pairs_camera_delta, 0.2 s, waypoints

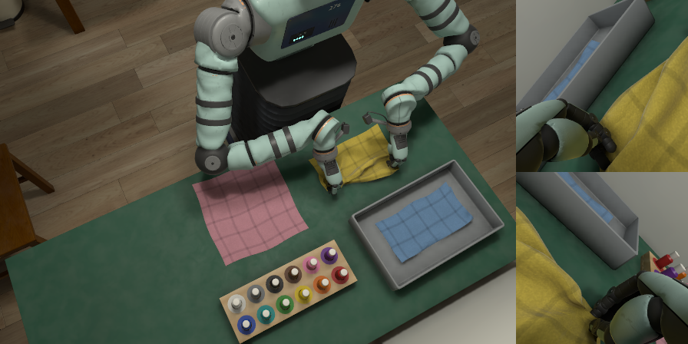R 205 33 1214, -1 36 93, 33 88 -33, 0, tips 13 39 101, 19 48 105, 5 51 104. L 385 -34 1245, -2 36 93, -34 -88 33, 0, tips 13 -60 95, 19 -43 101, 4 -35 101. Base. Camera 1152, 1 -36 -93

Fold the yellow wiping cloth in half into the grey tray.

R: position x=-1 y=+0 z=+4 rotation rx=+0.3 ry=-0.2 rz=+0.1 thumb thumb_x=+6 thumb_y=+28 thumb_z=-18 index index_x=-3 index_y=-24 index_z=-13 middle middle_x=+0 middle_y=-11 middle_z=-5 | L: position x=+0 y=-3 z=-8 rotation rx=-0.4 ry=+0.2 rz=-0.6 thumb thumb_x=+3 thumb_y=-2 thumb_z=-3 index index_x=-2 index_y=+4 index_z=-2 middle middle_x=+0 middle_y=-3 middle_z=+0 | base forward=+0 left=+0 turn_left=+0.0
